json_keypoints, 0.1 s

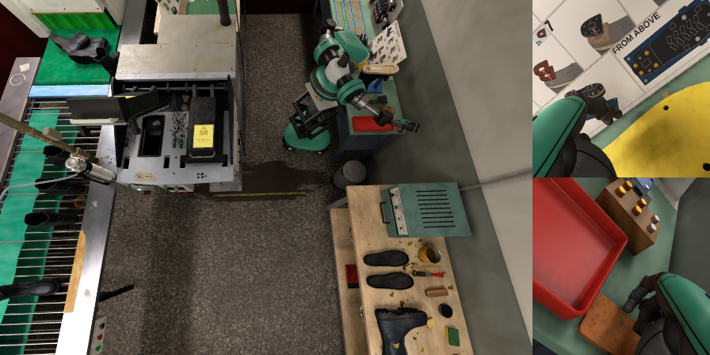R 537 -494 786, 13 -4 -99, 31 95 0, 33, tips 15 14 114, 15 79 115, 7 43 73, -10 40 65, -21 39 59. L 595 268 827, 0 0 -100, -94 35 0, 96, tips 15 12 123, 23 -106 124, 6 -106 125, -10 -40 66, -21 -39 60. Base. Camera -930 -908 2448, 11 25 -96, 93 -38 1
{"right": {"points": [522.0, -489.1, 905.1, 529.1, -518.9, 786.1, 545.6, -468.9, 786.3], "thumb": [14.8, 13.8, 113.7], "index": [15.1, 79.3, 114.8], "middle": [6.5, 43.5, 73.0], "ring": [-10.0, 40.1, 65.2], "little": [-21.3, 39.0, 58.7]}, "left": {"points": [595.5, 267.5, 946.7, 540.7, 288.1, 827.0, 649.5, 247.8, 826.5], "thumb": [15.1, 12.3, 123.0], "index": [23.2, -105.6, 124.3], "middle": [6.0, -106.2, 125.3], "ring": [-10.3, -39.9, 65.7], "little": [-21.3, -39.3, 59.8]}, "base": [0.0, 0.0, 0.000]}

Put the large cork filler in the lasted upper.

{"right": {"points": [522.1, -488.7, 901.0, 529.6, -517.3, 782.0, 545.2, -469.8, 782.1], "thumb": [15.8, 15.4, 107.4], "index": [16.0, 78.4, 108.5], "middle": [6.5, 43.3, 74.8], "ring": [-10.0, 40.3, 65.4], "little": [-21.2, 39.2, 59.5]}, "left": {"points": [595.4, 267.6, 946.8, 540.6, 288.2, 827.0, 649.4, 248.0, 826.5], "thumb": [15.1, 12.0, 123.1], "index": [22.6, -105.7, 124.2], "middle": [5.5, -106.2, 125.3], "ring": [-10.2, -39.9, 66.2], "little": [-21.0, -39.4, 59.7]}, "base": [0.0, 0.1, 0.000]}
